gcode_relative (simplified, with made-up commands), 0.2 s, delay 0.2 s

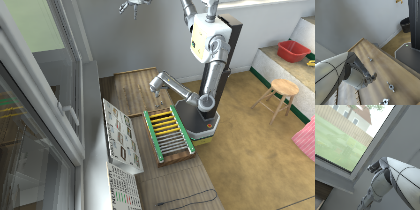R 589 -354 492, 43 0 -90, 89 -15 43, 104, tips 9 -10 133, 25 112 135, 7 113 135, -11 113 131. L 513 186 82, 1 0 -100, 13 99 0, 0, tips 18 -44 133, 18 -57 135, 7 -49 68, -11 -47 60. Base. Camera 810 1207 1101, -20 -66 -73, -96 28 0

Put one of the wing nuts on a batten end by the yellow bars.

T2 G91 G1 X10.6 Y14.4 Z18.4 A-0.2 B-0.1 C6.8 S0.0
